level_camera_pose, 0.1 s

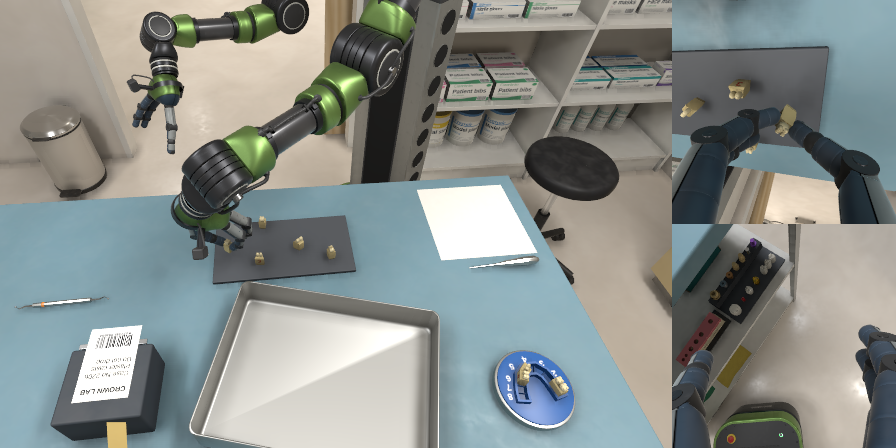R -428 663 873, -33 87 -36, -71 1 70, 126, tips 0 -75 146, 12 74 147, -12 74 147. L -187 635 517, 16 95 27, -99 16 3, 16, tips 0 12 146, 12 -12 147, -12 -29 147. Base. Camera 703, 2 75 66, 100 -3 0
R393666468467587464429501570126t500500500i500500500m500500500 L453659379516595527401516503016t500500500i500500500m500500500 B500500500

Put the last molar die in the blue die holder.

L455652378511598517401509512001t500495498i500508497
